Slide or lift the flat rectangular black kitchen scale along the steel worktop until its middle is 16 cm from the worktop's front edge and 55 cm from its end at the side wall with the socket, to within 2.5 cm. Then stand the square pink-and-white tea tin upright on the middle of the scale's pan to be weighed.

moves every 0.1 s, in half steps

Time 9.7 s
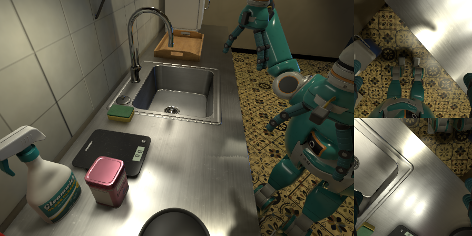C540 R556558400500600499559499419126t500425646i512574647m488574647e583534461 L569570315499600500441499580126t500575645i512426647m488426647e630531276

hold
Rt500498499i500503499m500503499
Rt500490494i500510495m500510495
Rt500481487i500520488m500520488
Rt500477483i500524484m500524484
Rt500481485i500520486m500520486
hold
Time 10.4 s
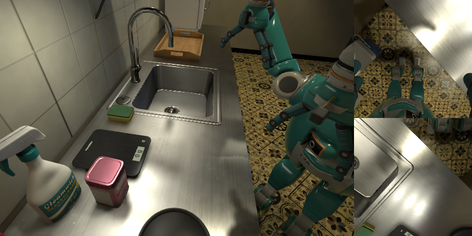C540 R556558400500600499559499419126t500403630i512597633m488597633e583534461 L569570315499600500441499580126t500575645i512426647m488426647e630531276

hold
hold
Ri500501499m500501499
R498500500
R494500502498498500500
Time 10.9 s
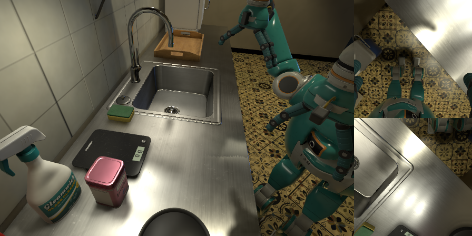C540 R556558400500600499559499419126t500398626i512602629m488602629e583534461 L569570315499600500441499580126t500575645i512426647m488426647e630531276

R486500502494494500500
R476500504492490500500e488514508
R464500507488486502500e484518510
R454500509486480502500e478526512
R444504511484476502500e470532513
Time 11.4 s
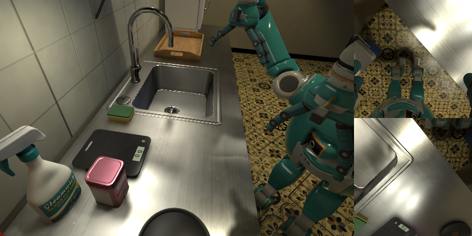C540 R548558402500600490568493427126t500398626i512601629m488601629e578538463 L569570315499600500441499580126t500575645i512426647m488426647e630531276

R434508513482474504500e464538513
R428512511480472506500e460542511
R420518509480468506500e456548505
R414526508480466508500e450550499
R408536504482464510500e446554495
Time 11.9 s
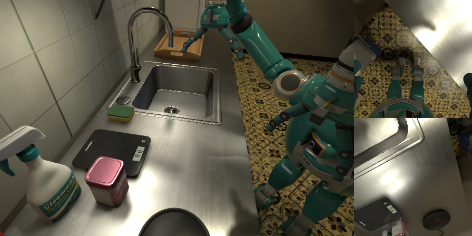C540 R528562404501596472586485451126t500398626i512601629m488601629e567551465 L569571314500600500441499580126t500575645i512426647m488426647e630531276

R404544498484460512500e442554487
R404554490486458514500e442552477
R406562482490456514500e441554469
R408570474492456516500e439552461
R411572462494452518500e441548451
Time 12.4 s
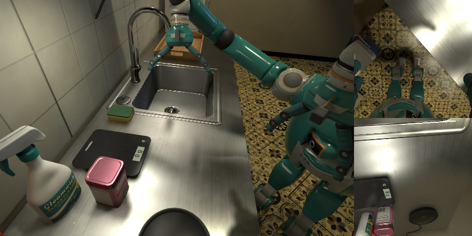C540 R502577400504592461599492491126t500398626i512601629m488601629e550566458 L569570315499600500441499580126t500575645i512426647m488426647e630531276

R417580453500450518500e445544443
R425578443502448520500e449536435
R435576437504446520500e455530431
R443574433508446520500e459526425
R451566429510444522500e463522421
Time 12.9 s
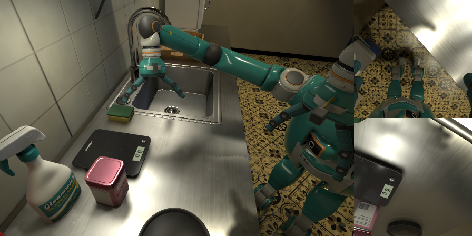C540 R483598385507594466591507540126t500398626i512601629m488601629e536575439 L569570315499600500441499580126t500575645i512426647m488426647e630531277

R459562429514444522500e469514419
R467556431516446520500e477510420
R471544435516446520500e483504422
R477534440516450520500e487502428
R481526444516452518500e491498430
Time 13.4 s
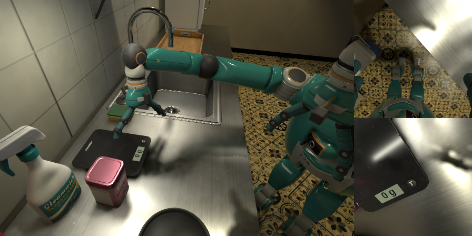C540 R473611367503598483558512581126t500398626i512601629m488601629e530578417 L569570315499600500441499580126t500575645i512426647m488426647e630531276

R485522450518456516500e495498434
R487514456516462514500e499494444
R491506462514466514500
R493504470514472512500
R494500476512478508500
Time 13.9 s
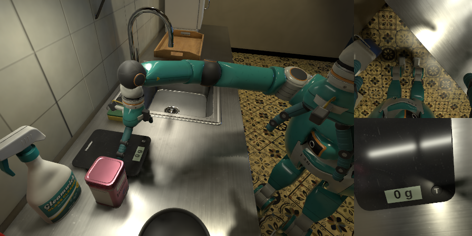C540 R470614356494600498525504597126t500398626i512601629m488601629e530576402 L569570315500600500441499580126t500575645i512426647m488426647e630531276

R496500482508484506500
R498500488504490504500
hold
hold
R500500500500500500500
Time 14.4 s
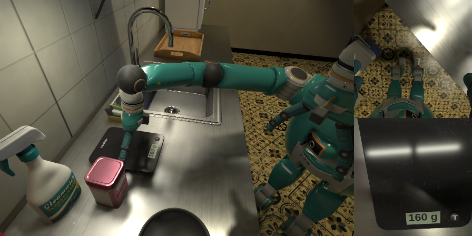C540 R469614354491600501517500599126t500398626i512601629m488601629e530576398 L569570315499600500441499580126t500575645i512426647m488426647e630531276

hold
R506504502500500498500
R518510506500500494500
R522524508498500490500
R518538508498498488500
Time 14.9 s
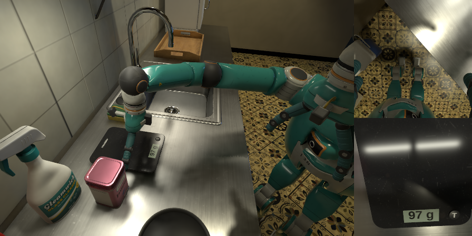C540 R472617355495600501517500599126t500398626i512601629m488601629e530577401 L569570315499600500441499580126t500575645i512426647m488426647e630531276

R510542504498498490500
R504536502
R502528500
R502526500
R500518500
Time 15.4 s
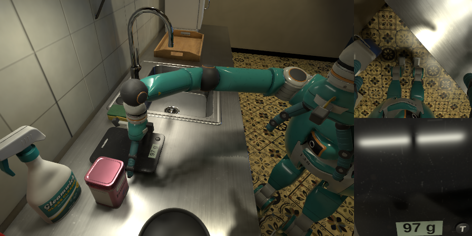C540 R474626355500600500516500599126t500398626i512601629m488601629e529582403 L569570315499600500441499580126t500575645i512426647m488426647e630531276

hold
hold
Rt500505505i500494504m500494504
Rt500512510i500487508m500487508
Rt500512510i500498502m500498502
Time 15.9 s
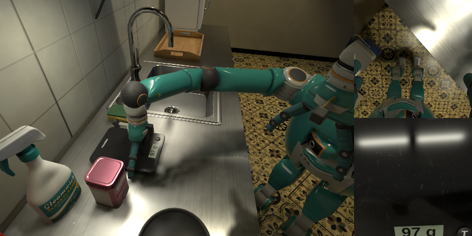C540 R474627356500600500516500599126t500402630i512598631m488598631e529582404 L569570315499600500441499580126t500575645i512426647m488426647e630531276

Rt500502501
R500502496t500501500i500499501m500499501
hold
Rt500504503i500494504m500494504
Rt500503502
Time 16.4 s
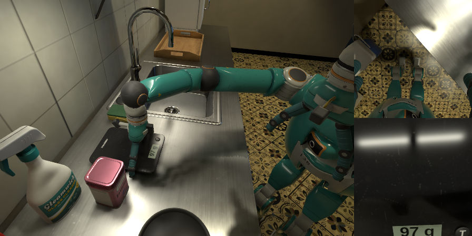C540 R474627355500600500516500599126t500408634i512598632m488597632e529582404 L569570315499600500441499580126t500575645i512426647m488426647e630531276

Ri500495503m500495503
hold
hold
R500498498t500502501
R500494496t500503502
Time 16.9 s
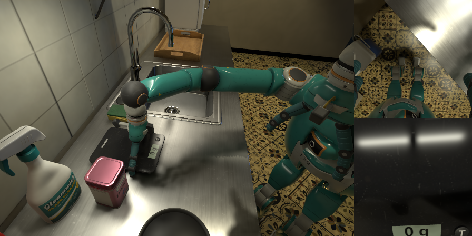C540 R474627356500600500516500599126t500409634i512596632m488596632e529582404 L569570315499600500441499580126t500575645i512426647m488426647e630531276

Rt500504503i500495504m500495504
Rt500505503i500494504m500494504
Rt500506503i500493504m500494504
Rt500506504m500493504
Rt500507504i500493504
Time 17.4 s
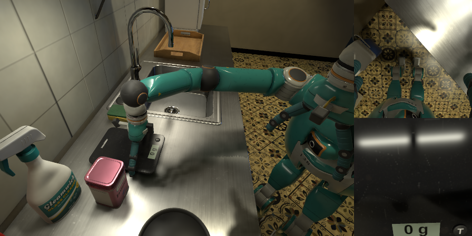C540 R474626355500600500516500599126t500410635i512595633m488595633e529582403 L569570315499600500441499580126t500575645i512426647m488426647e630531276

Rt500508505i500493505
Rt500510505i500491505m500492505
Rt500511506m500491506
R500500500t500511506i500490506m500490506
hold
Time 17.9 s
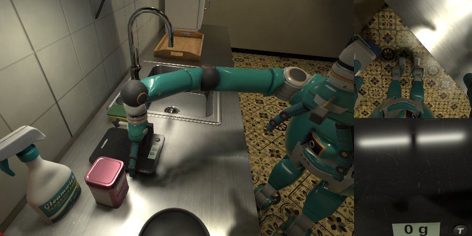C540 R474626355500600500516500599126t500410635i512594633m488595634e529582403 L569570315499600500441499580126t500575645i512426647m488426647e630531276

R502500500t500513506i500489506m500489506
R512500498
R528500495t500515507i500488507m500488506
R552500493
R574498491t500517509i500487507m500488507
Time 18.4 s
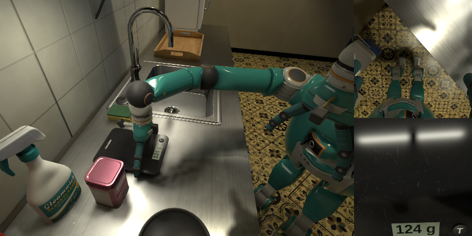C540 R479626354500600500516500599126t500410635i512594634m488593634e529583408 L568571315500600500441499580126t500575645i512426647m488426647e630531276

R590498490
R600498488t500519510i500486508m500487508
R602498488
R604498486t500521509i500485508m500485508
R604498486500500498500
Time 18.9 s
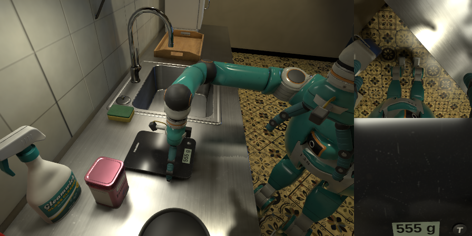C540 R505626351499600500516500599126t500410636i512594634m488594634e530584420 L568570315500600500441499580126t500575645i512426647m488426647e630531276

R604498488t500522509i500483509m500484508
R600496488t500523510m500483509e502490510
R598496488i500481510m500482509e500494498
R584496488t500524510e498500494
R570498491t500525510i500480510m500481510e498502490
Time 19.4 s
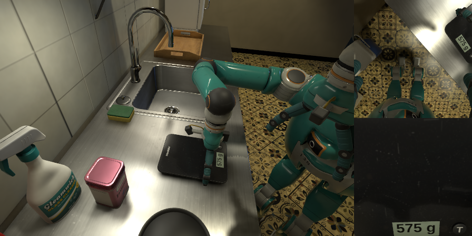C540 R531626348499600500516500599126t500411636i512593634m488593634e530583421 L569571315500600500441499580126t500575645i512426647m488426647e630531276

R550498493e498500492
R532498495t500527511i500479510m500480510e500496492
R516498498500500498500
R506498500t500521509i500484508m500484508
R502502500t500507503i500495503m500495503
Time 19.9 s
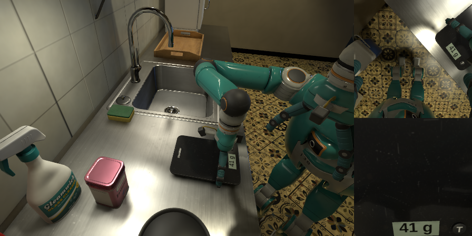C540 R539626347500600500516500599126t500411636i512593634m488593634e530583420 L569571315500600500441499580126t500575645i512426647m488426647e630531276

R500502500t500499499i500501499m500501499
Rt500498498i500503498m500503498
Rt500497498i500504498m500504498
Rt500497497i500506497m500506497
Rt500490491i500508495m500507496
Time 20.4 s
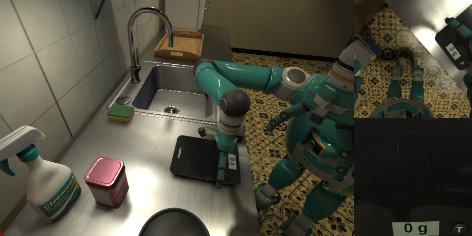C540 R539627347500600500516500599126t500407633i512598632m488598632e530583420 L569570315499600500441499580126t500575645i512426647m488426647e630531276

Rt500491492i500505497
hold
R500498500
R500486500
R498468500
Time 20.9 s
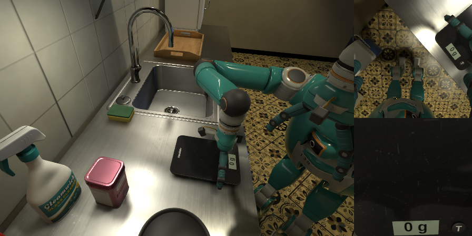C540 R539625347500600500516500599126t500399626i512603628m488603629e530582420 L569570315500600500441499580126t500575645i512426647m488426647e630531276

R498444500
R492426496500500502500t500504504i500495503m500495503e502460490
R470418487502500510500t500512510i500486508m500486508e506432480
R446418475504500520500i500487508e509420470 Le500498502
R425432465504502526500t500511509i500489507m500489507e511428460
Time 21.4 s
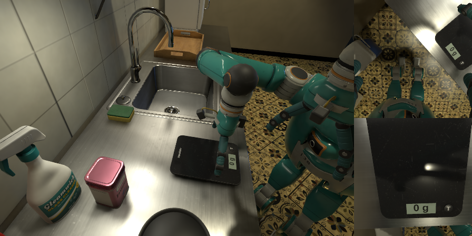C540 R532606345493600501516500599126t500407633i512592635m488592635e532568415 L569570315499600500441499580126t500575645i512426647m488426647e630530277

R413450460505502530500t500510508i500490507m500489508e511444454
R405460456505502534500t500510507i500487508m500489508e511454450
R403466456507502538500t500512508i500487508m500488508e509472450
R401470456507502540500t500512505i500488505m500486505e507484442
R401476456507502540500t500510503i500489503m500486503e507492444
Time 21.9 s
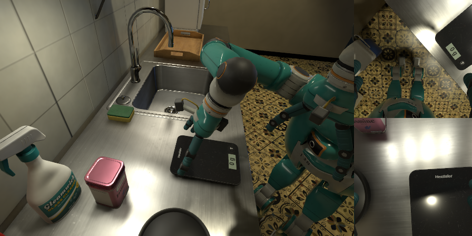C540 R507595334463593508519499598126t500423644i512576645m488576645e534558401 L569571315500600500441499580126t500575645i512426647m488426647e630531277

R399480454505500540500t500508501i500490501m500488501
R397490454507500538500m500495500
R397498454507502534500i500495500m500497500
R399506452505502530500t500502500m500499500
R407512456502500524500t500503500
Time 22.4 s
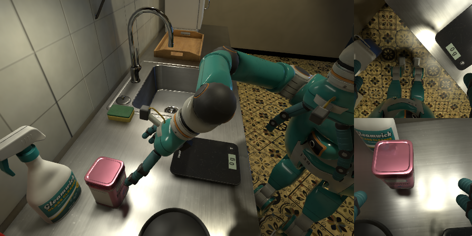C540 R478590322437576514521500598116t500431646i512565646m488564647e537559384 L569570315500600500441499580126t500575645i512426647m488426647e630531277

R419514463502498516500t500501500i500499500m500499500
R440512475502498510500t500504501i500496501m500496501
R462510483t500502500i500501500m500501500
R480508490i500501500m500501500
hold
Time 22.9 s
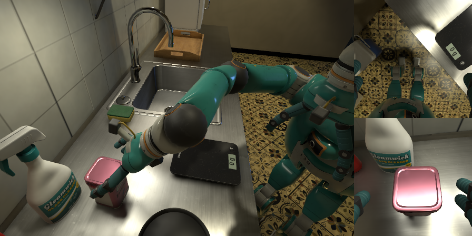C540 R464592316431571515520500598111t500435646i512564647m488564647e541564371 L569570315499600500441499580126t500575645i512426647m488426647e630531277

hold
hold
R498514504500502500500
R496530508500504500500t500504500i500496500m500496500
R490550510500506498500i500495500
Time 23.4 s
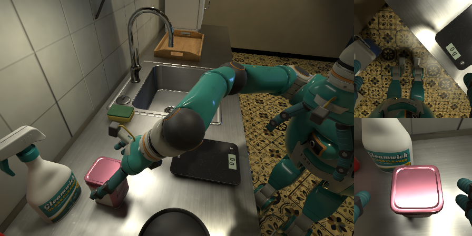C540 R464595317431570515522500598111t500436646i512564647m488563647e540565372 L569570315499600500441499580126t500575645i512426647m488426647e630531276

R482562510500506498500t500504500i500495500m500496500
R480560508t500503500i500496500m500496500
R482552506t500506500i500493500m500493500
R486540504t500509500i500488500m500489500
R490528502t500509500i500488500m500489500
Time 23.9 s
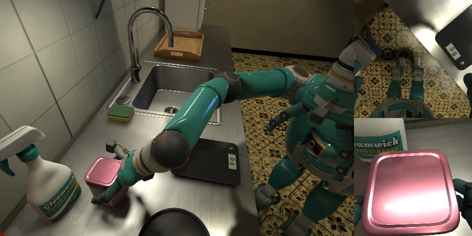C540 R459609319432571517524500597093t500444646i512554647m488554647e539573372 L569570315499600500441499580126t500575645i512426647m488426647e630531276

R496516500t500507500i500489500m500489500
Rt500506500i500495500m500495500
R500500500t500505500i500497500m500495500
Rt500507500i500495500m500493500
Rt500508500m500490500
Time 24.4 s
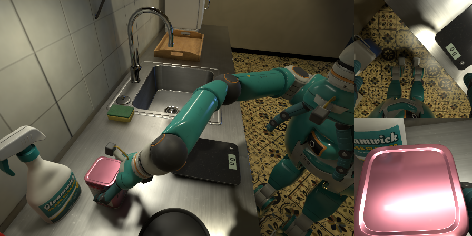C540 R458611319432571517524500597073t500454646i512544647m488543647e539574372 L569570315499600500441499580126t500575645i512426647m488426647e630531276

Rt500504500i500495500m500495500
Ri500495500
Rt500518497i500485498m500485498
Rt500532493i500475495m500475495
Rt500535491i500472494m500472494
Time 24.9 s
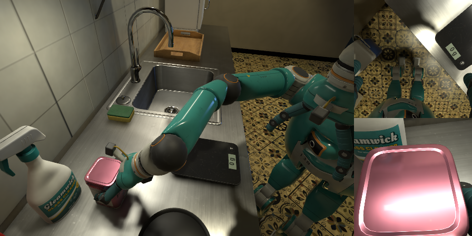C540 R458611319432571517524500597068t500456645i512541646m488541647e539574372 L569570315500600500441499580126t500575645i512426647m488426647e630531276

Rt500537490i500470493m500469493
hold
hold
R502482500
R506462502498500500500
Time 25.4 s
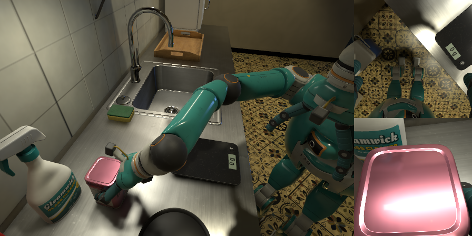C540 R458610319432571517524499597067t500457645i512541646m488541647e539573371 L568571315500600500441499580126t500575645i512426647m488426647e630531276

R522438510498498502500
R540426519500494502500
R557440531500490500500
R569466537498486500500
R577482541500484500500
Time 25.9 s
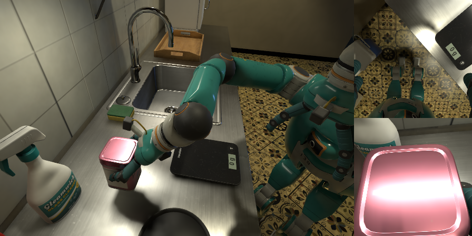C540 R470597325430571511517501599067t500457645i512541646m488541647e535563388 L569570315499600500441499580126t500575645i512426647m488426647e630531276

R587488544500480500500
R597492550500474500500
R605496556500472498500e504480604
R609498558500470498500
R611498556500472498500
